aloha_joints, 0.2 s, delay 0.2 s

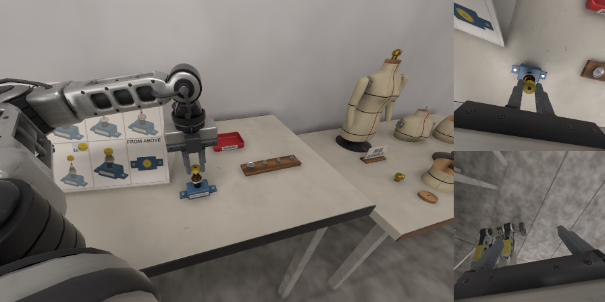R joints 7 101 8 126 107 -96 37, 303 -359 147, 0 0 -100, 0 -100 0, 110. L joints 93 81 -84 124 -85 97 97, 336 332 94, 0 1 -100, 80 -60 -1, 24. Torso joints 358. Base. Head 38 36. Camera 109 54 398, 64 50 -58, 61 -79 0
[1.620, 1.417, -1.474, 2.169, -1.484, 1.693, 1.684, 0.22, 0.127, 1.754, 0.132, 2.196, 1.873, -1.671, 0.640, 1.00, 0.358, 0.000, 0.000, 0.000, 0.662, 0.624]

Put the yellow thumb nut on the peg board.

[1.637, 1.407, -1.456, 2.161, -1.461, 1.721, 1.686, 0.00, 0.127, 1.755, 0.132, 2.195, 1.873, -1.671, 0.640, 1.00, 0.358, 0.000, 0.000, 0.000, 0.660, 0.624]
